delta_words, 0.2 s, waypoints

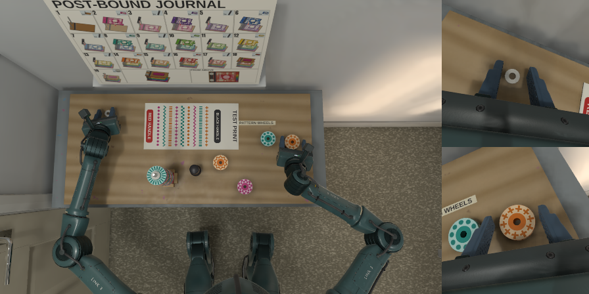R 260 1146 168, 12 70 71, 99 0 -17, 67. L -399 1136 272, -12 70 71, 98 -1 18, 37. Base. Camera 1185, 1 99 13, 100 -1 0

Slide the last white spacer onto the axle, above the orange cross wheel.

R down 8 close 40 L right 0
